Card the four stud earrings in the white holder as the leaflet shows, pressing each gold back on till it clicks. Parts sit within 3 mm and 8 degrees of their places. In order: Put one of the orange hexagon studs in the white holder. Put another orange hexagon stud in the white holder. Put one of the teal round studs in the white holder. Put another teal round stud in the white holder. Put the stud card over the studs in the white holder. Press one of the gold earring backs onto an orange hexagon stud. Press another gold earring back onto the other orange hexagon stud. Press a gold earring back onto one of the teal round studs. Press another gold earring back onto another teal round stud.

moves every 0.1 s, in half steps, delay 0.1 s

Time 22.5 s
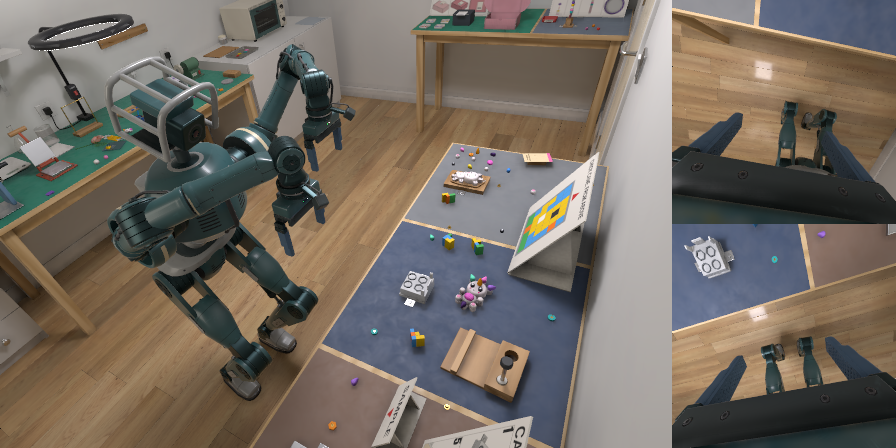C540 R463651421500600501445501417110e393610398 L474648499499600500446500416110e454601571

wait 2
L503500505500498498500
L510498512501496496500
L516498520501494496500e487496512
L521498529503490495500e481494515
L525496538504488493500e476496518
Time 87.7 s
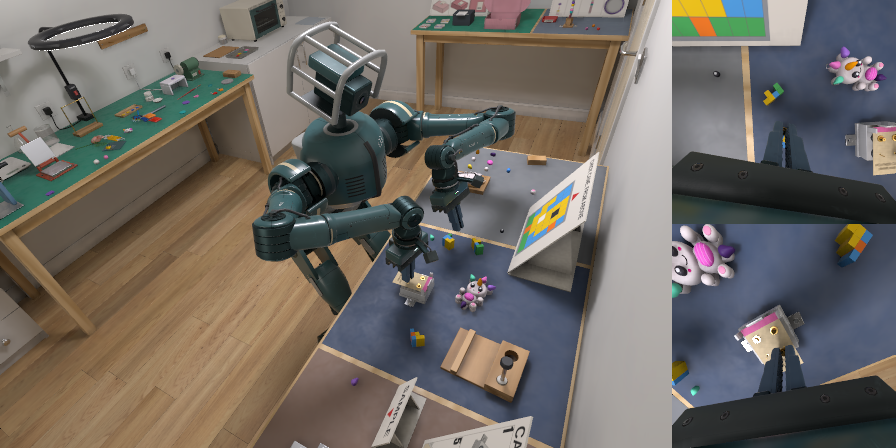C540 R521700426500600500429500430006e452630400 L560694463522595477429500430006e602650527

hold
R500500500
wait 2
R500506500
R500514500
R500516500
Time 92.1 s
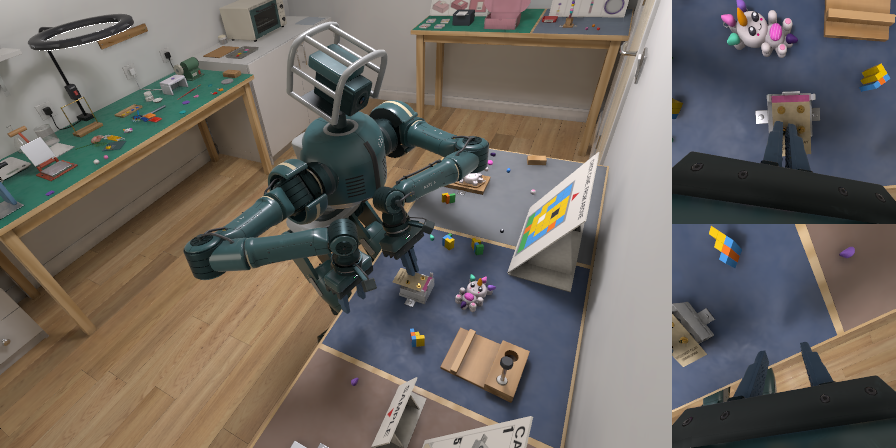C540 R485694405500600500429500430045e410644407 L525701431523595477429500430006e573651489

hold
hold
hold
hold
L500506500
L500514500
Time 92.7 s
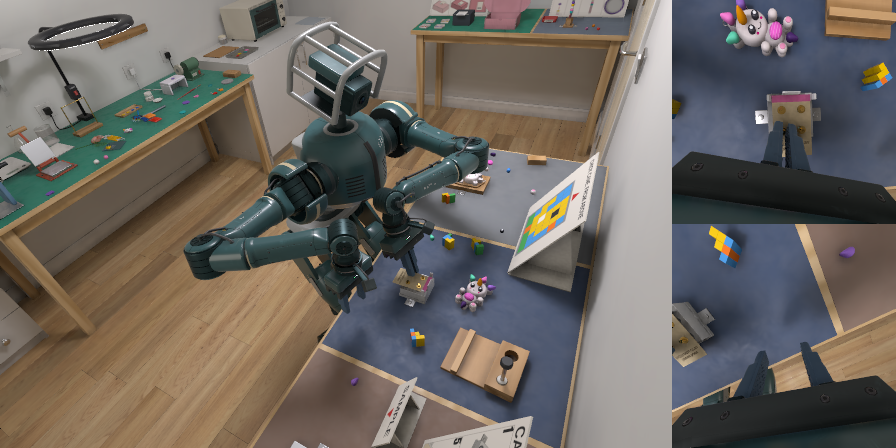C540 R485694405500600500429500430045e410644407 L525702432523595477429500430006e573651489

L500516500
L500514500
L502518500
hold
L500508500
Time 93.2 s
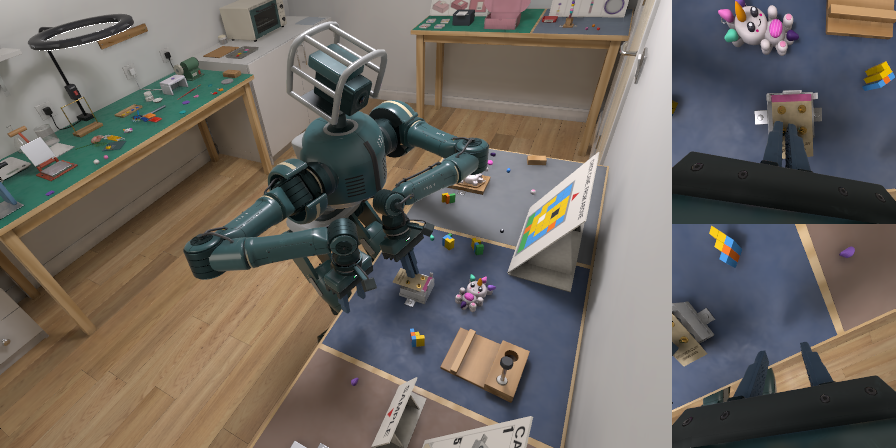C540 R485694405500600500429500430045e410644407 L524703432523594476429499430006e573652489

L500500500
L500498500
hold
hold
hold
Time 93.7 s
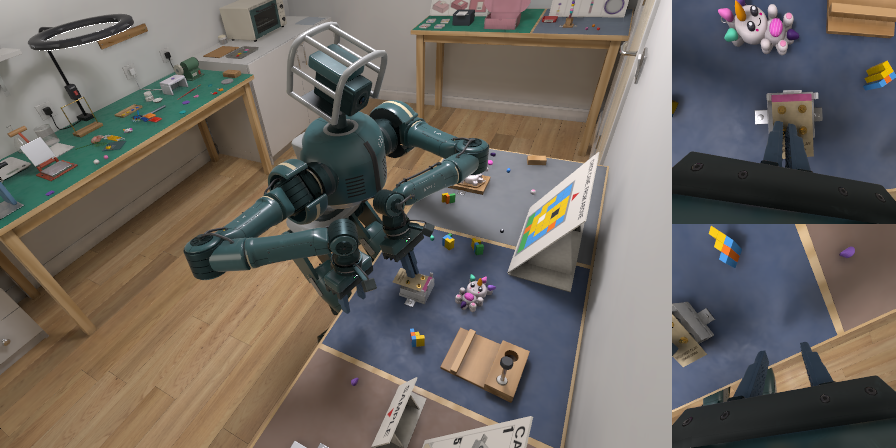C540 R485694405500600500429500430045e410644407 L524703432523595477429500430006e573652489

L500500500500500500510
L500500500500500500505
hold
hold
L504482501
L509448506
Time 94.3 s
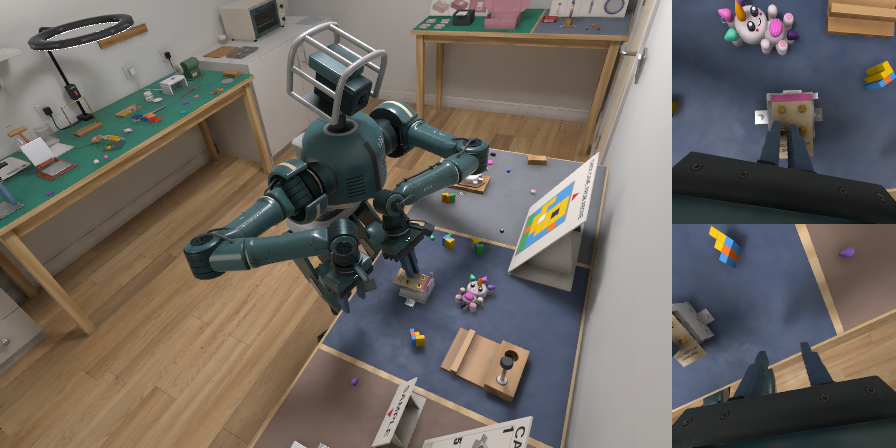C540 R485694405500600500429500430045e410644407 L524703432523595477429500430011e573651489

L526426515
L551424531
L566436538500500500534e550466547
L560450536e547454552
L542466525e529454540
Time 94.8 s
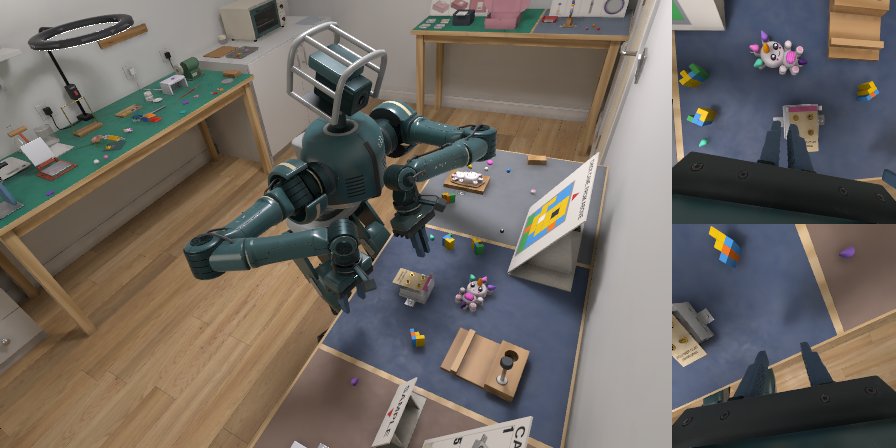C540 R485694405500600500429500430045e410644407 L535686438522595476429499430018e583642498

L520484512
hold
hold
hold
hold
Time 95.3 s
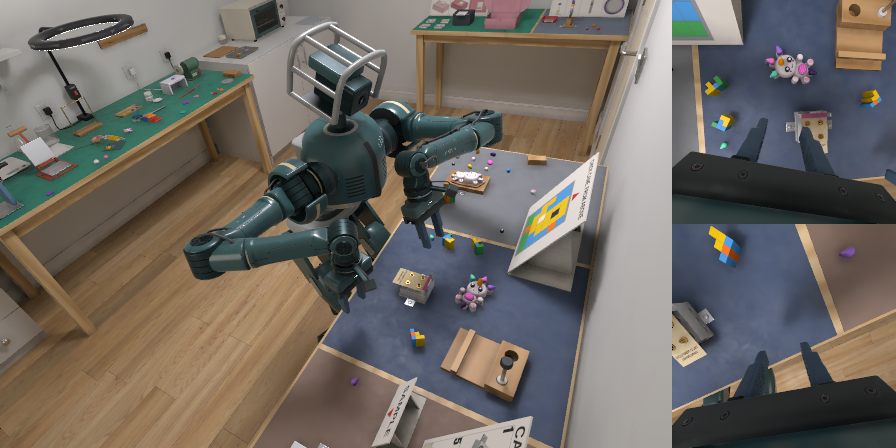C540 R485694405500600500429500430045e410644407 L539682440523595476429499430045e584639501

hold
hold
hold
hold
hold
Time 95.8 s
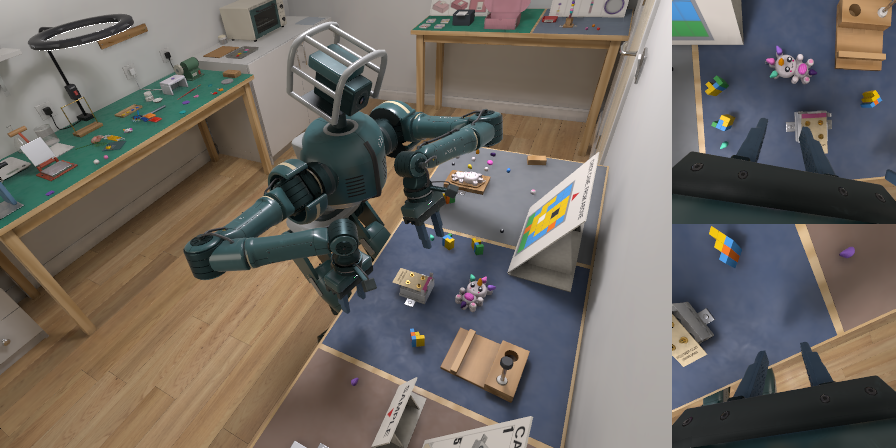C540 R485694405500600500429500430045e410644407 L539683440523595477429500430045e584639501

hold
hold
hold
hold
hold
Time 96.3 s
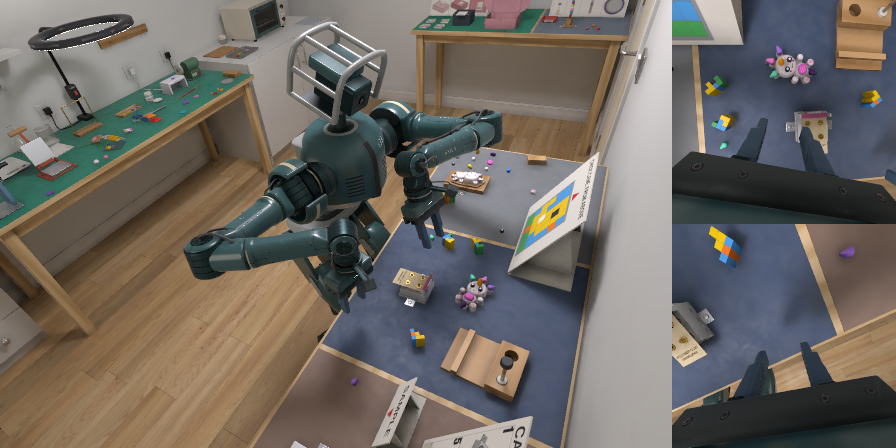C540 R485694405500600500429500430045e410644407 L539683440523595477429500430045e584639501

done
